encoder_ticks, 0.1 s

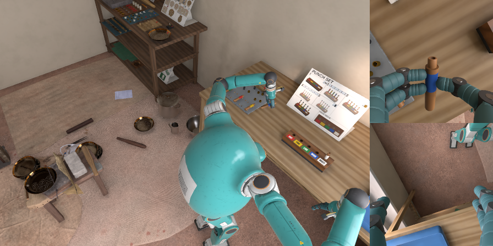R joints 121 121 -97 132 -71 93 125, 277 -403 239, 0 0 -100, 0 100 0, 126, tips 0 -75 146, 12 74 147, -12 74 147. L joints 46 69 -16 104 -107 96 -72, 495 367 143, 25 -6 -97, -26 -97 -1, 12, tips 0 15 129, 12 -14 130, -12 -14 131. Torso joints 470. Base. Camera -410 -584 1306, 21 63 -75, 95 -31 0
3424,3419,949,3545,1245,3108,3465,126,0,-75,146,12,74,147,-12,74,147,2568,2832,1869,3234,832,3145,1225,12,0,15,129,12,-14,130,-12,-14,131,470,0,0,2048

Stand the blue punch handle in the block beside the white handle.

3419,3416,944,3544,1243,3103,3465,126,0,-75,146,12,74,147,-12,74,147,2595,2781,1857,3273,791,3122,1222,0,0,3,122,12,-8,127,-12,-1,124,471,0,0,2048
